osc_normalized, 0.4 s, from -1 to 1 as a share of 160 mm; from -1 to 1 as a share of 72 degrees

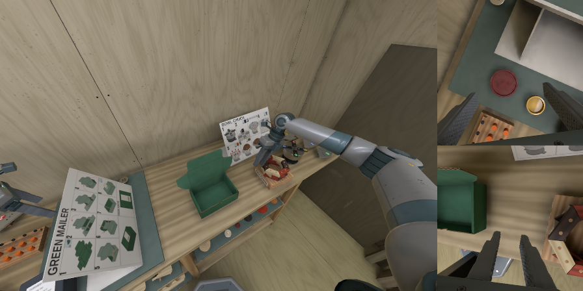R 623 -271 182, -9 29 -95, 29 -91 -31, 34. L 475 661 201, 16 -12 -98, -56 -83 1, 112. Base. Camera 138 -7 773, 74 -8 -67, -10 -99 0

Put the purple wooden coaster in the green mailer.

[0.002, 0.001, -0.001, 0.000, 0.000, 0.000, 0.47, 0.071, 0.053, -0.312, -0.003, -0.002, -0.019, -0.76, 0.000, 0.000, 0.000]
